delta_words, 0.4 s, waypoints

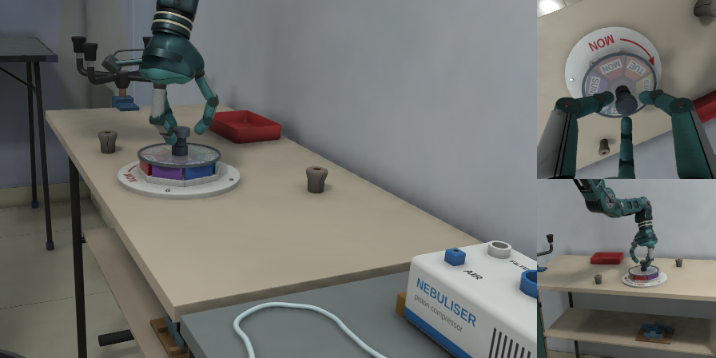R -132 249 1004, 10 96 24, 38 -26 89, 43, tips 0 -30 152, 26 15 152, -26 15 152. Base. Camera 338, 2 31 95, 100 -5 0

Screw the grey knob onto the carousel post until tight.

R away 1 ccw 52 close 1t500501500i498499500m501499500 B500500500
